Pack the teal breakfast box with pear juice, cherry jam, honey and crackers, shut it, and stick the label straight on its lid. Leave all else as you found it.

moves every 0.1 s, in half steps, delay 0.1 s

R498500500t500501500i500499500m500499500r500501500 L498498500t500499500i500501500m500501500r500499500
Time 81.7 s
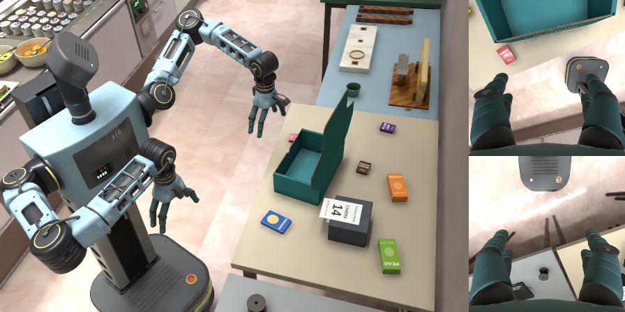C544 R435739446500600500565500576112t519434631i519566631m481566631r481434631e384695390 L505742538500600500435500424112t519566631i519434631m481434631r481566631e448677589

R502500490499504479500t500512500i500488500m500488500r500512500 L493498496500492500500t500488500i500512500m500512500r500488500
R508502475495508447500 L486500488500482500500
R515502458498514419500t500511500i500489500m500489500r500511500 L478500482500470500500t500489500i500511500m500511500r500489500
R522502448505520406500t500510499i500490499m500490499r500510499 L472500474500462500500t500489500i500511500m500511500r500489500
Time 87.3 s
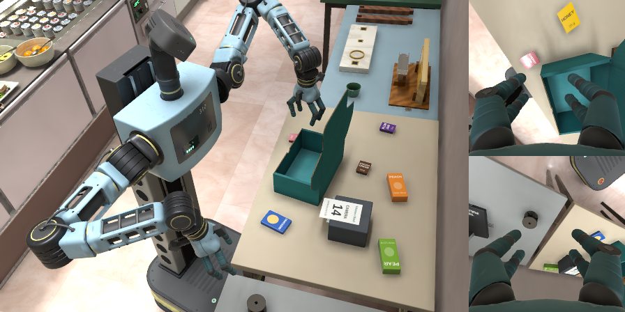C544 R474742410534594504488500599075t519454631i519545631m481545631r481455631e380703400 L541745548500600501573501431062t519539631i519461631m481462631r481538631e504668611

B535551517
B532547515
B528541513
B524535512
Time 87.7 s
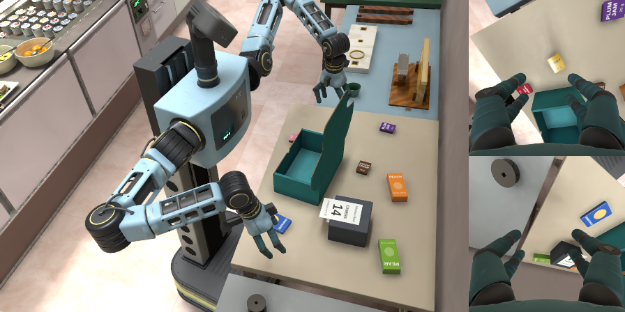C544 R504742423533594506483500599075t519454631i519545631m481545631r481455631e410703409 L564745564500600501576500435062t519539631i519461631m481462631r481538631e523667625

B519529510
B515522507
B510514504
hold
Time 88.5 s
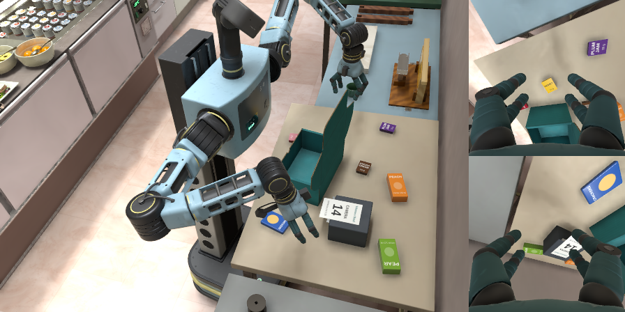C544 R522742432534594507480500598075t519454631i519545631m481545631r481455631e430704415 L578745575500600501578500437062t519539631i519461631m481462631r481538631e536667634

hold
hold
L497498501
hold
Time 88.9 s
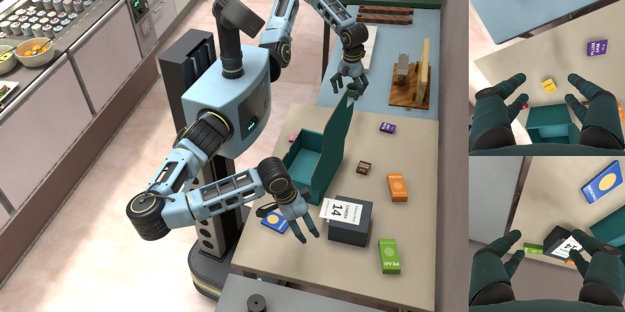C544 R523742432533594507480500598075t519454631i519545631m481545631r481455631e430703415 L579745575500600501578501438062t519539631i519461631m481462631r481538631e536668634

hold
hold
E499500
E485505
E457513
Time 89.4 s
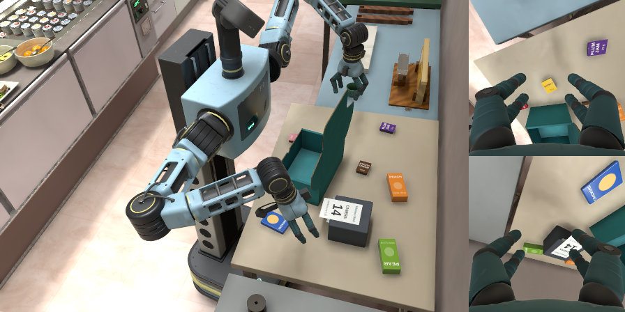C544 R523742432533594507480500598075t519454631i519545631m481545631r481455631e430703415 L579745575500600501578500438062t519539631i519461631m481462631r481538631e536667634

E422524
E392534
E374540
E371540
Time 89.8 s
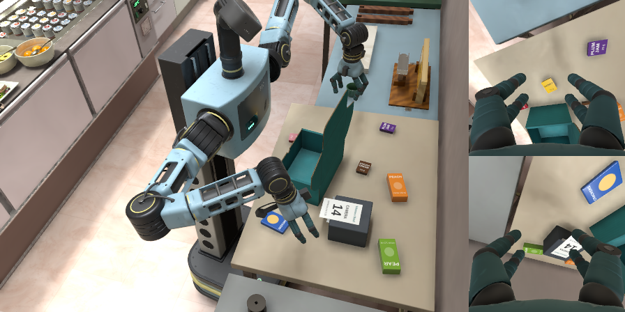C544 R523742432533594507480500598075t519454631i519545631m481545631r481455631e430703415 L579745575500600501578500438062t519539631i519461631m481462631r481538631e536667634

E386535
E415526
hold
hold
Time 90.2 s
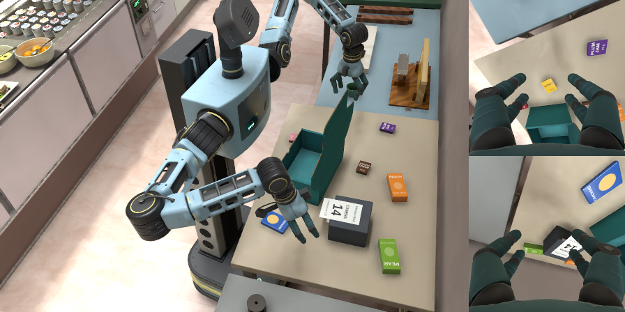C544 R523742432533594507480500598075t519454631i519545631m481545631r481455631e430703415 L579745575500600501578500438062t519539631i519461631m481462631r481538631e536667634

hold
hold
hold
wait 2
R518506497494488502500 L495510493500494500500
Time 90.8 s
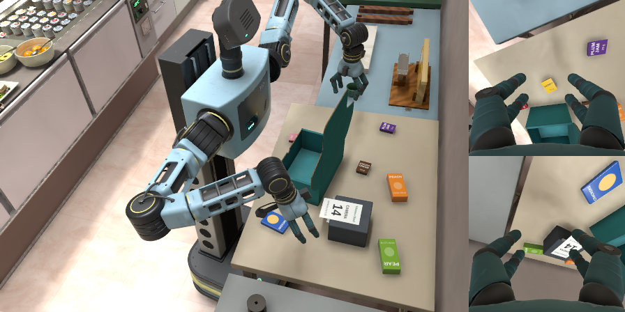C544 R523742432533594507480500598075t519454631i519545631m481545631r481455631e430703415 L579745575500600501578500438062t519539631i519461631m481462631r481538631e536667634

R539516491489474504500 L490522487500486500500
R568526486484458509500e582434480 L487538477500476500500
R588536482481446512500 L484550470500468500500
R605542482479436513500 L478560461497462499500
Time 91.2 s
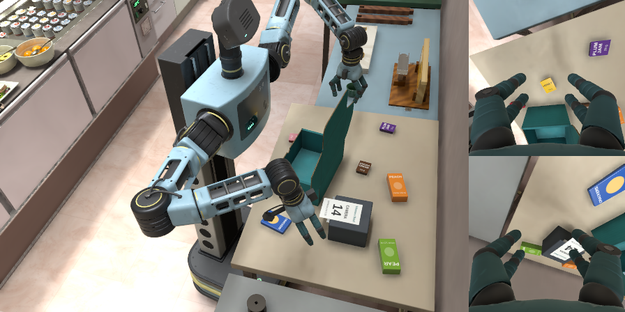C544 R528744430530595506469504595075t519454631i519545631m481545631r481455631e436697413 L577748573500600501582501443062t519539631i519461631m481462631r481538631e538667633

R613546480479430513500 L476568456497456499500
R615546480479426513500 L473572455497454499500
R617548481480424515500 L473570455498456501500
R617550481482424514500 L475562460498460501500
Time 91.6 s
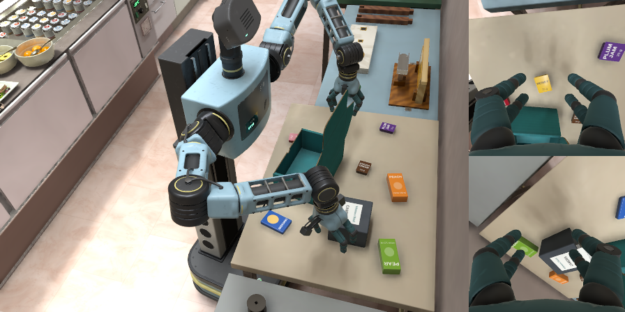C544 R548753426518598504431509572075t519454631i519545631m481545631r481455631e466686412 L574760565500600501594500467062t519539631i519461631m481462631r481538631e550667625

R620550482484424515500 L479552465498466501500
R619550484486426514500 L486536476497476499500
R617548492489428515500 L490520487
R605544503492440512500
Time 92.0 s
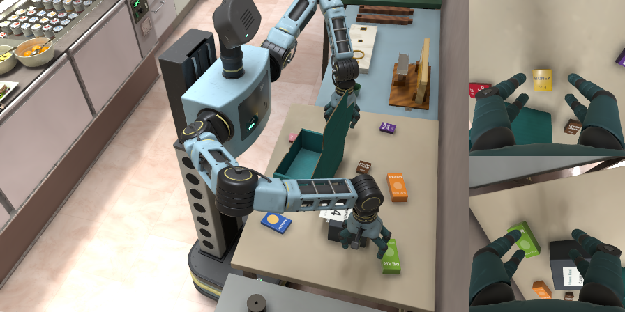C544 R567761423507600502407506536075t519454631i519545631m481545631r481455631e492691420 L571768560500600501599500484062t519539631i519461631m481462631r481538631e557667619

R588536514496452510500 L496502500498498501500
R557524518498470505500
R531512513499484503500 L498498501
R512504504497492499500
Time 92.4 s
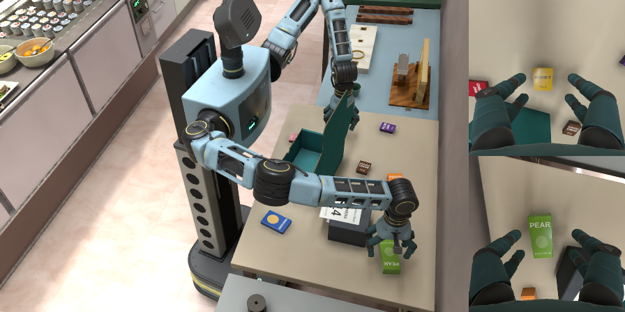C544 R580767424500600501401500512075t519454631i519545631m481545631r481455631e505697430 L571769559500600500599500486062t519539631i519461631m481462631r481538631e557667619

R502502499
hold
hold
hold
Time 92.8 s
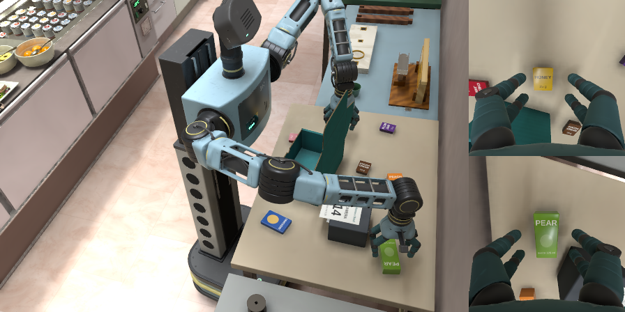C544 R582767425500600500400500508075t519454631i519545631m481545631r481455631e507698431 L571769559500600500599500486062t519539631i519461631m481462631r481538631e557667619

hold
hold
hold
R496498500
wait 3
R498516501t500506500i500495500m500495500r500505500 L491516499t500495500i500505500m500505500r500495500
R498534501 L486534497
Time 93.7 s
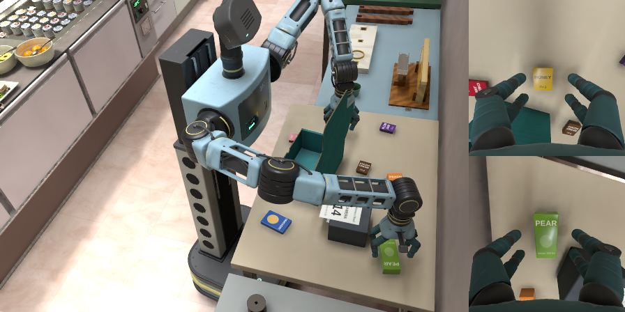C544 R582767424500600500400500509075t519454631i519545631m481545631r481455631e506698431 L571769559500600500599500486062t519539631i519461631m481462631r481538631e557667619

R499548503t500506500i500495500m500495500 L486546497502502499500t500495500i500505500m500505500r500495500
R499550503t500506500i500495500m500495500r500505500 L488548498t500495500i500505500m500505500r500495500
R498542501t500505500i500495500m500495500r500505500 L493540499t500495500i500505500m500505500r500495500
R498530501500502500500t500505500i500495500m500495500r500505500 L496530500t500495500i500505500m500505500r500495500
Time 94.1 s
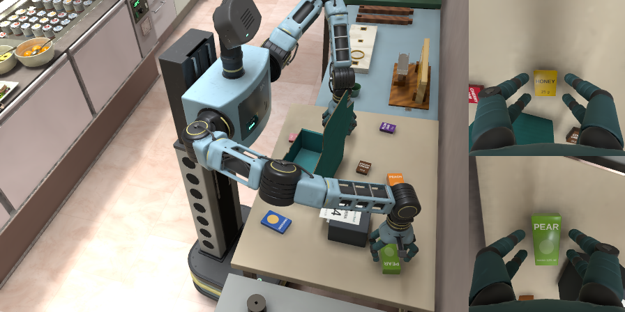C544 R582774425500600500400500508063t519461631i519540631m481540631r481460631e507701432 L569775559500600500599500485051t519533631i519466631m481467631r481533631e561668614

R496516501t500505500i500495500m500495500r500505500 L496518501t500495500i500505500m500505500r500495500
R496506501t500505500i500495500m500495500r500505500 Lt500495500i500505500m500505500r500495500
Rt500505500i500495500m500495500r500505500 Lt500495500i500505500m500505500r500495500
Rt500505500i500495500m500495500r500505500 Lt500495500i500505500m500505500r500495500
